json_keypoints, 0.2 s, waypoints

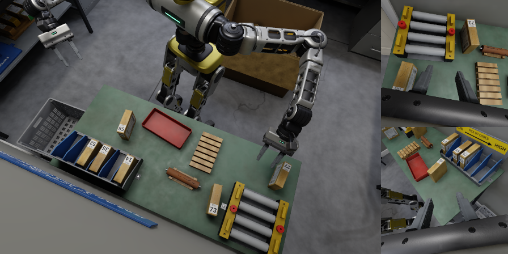R 457 -229 271, 14 71 -69, 98 -20 0, 47. L 245 593 188, 61 11 -79, 19 -98 1, 46. Base. Camera 608 490 987, -32 -23 -92, -66 75 4
{"right": {"points": [439.3, -314.8, 353.0, 423.8, -222.5, 270.7, 489.5, -235.8, 270.8]}, "left": {"points": [172.3, 580.5, 282.5, 251.7, 561.0, 188.6, 239.2, 626.0, 187.9]}, "base": [0.0, 0.0, 0.000]}

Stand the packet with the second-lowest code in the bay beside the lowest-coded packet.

{"right": {"points": [439.4, -314.4, 353.0, 423.9, -222.2, 270.7, 489.7, -235.5, 270.8]}, "left": {"points": [131.9, 614.4, 271.0, 210.3, 594.9, 176.2, 198.7, 660.0, 176.3]}, "base": [0.0, 0.1, 0.000]}
